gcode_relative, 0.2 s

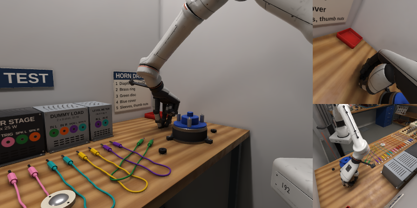R 425 -576 821, 0 1 -100, -56 -83 0, 20, tips 21 45 176, 34 86 178, 9 86 178, -14 61 79, -32 59 72. Base. Camera 422 260 1038, 4 -99 -14, -100 -4 0

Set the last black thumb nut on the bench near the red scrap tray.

G91 G1 X0.0 Y-0.2 Z1.2 A0.0 B0.0 C0.0 S23.4
M100 (thumb) -0.1 -1.9 0.2
M100 (index) 0.1 1.8 0.0
M100 (middle) 0.0 2.3 0.2
